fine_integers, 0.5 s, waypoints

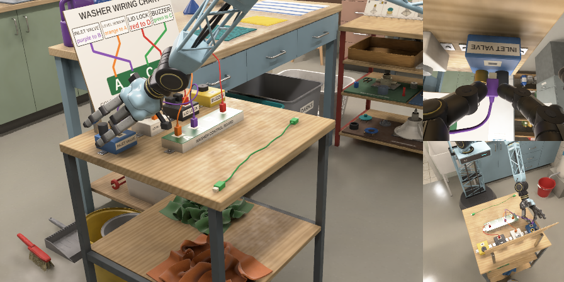R 1019 199 92, 77 -5 -63, 6 100 -1, 12, tips 0 -20 176, 30 95 176, 0 15 178, -30 94 176. Base. Camera 41 1140 619, 53 -74 -41, -82 -57 -5
101900,19950,9209,621,22540,-452,1248,0,-2049,17573,3034,9514,17594,0,1529,17802,-3034,9415,17625,0,0,0

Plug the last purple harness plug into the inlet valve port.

102054,19797,8727,512,22543,-416,0,0,-1602,17369,3034,9914,17394,0,795,17490,-3034,9915,17425,3,1,-1
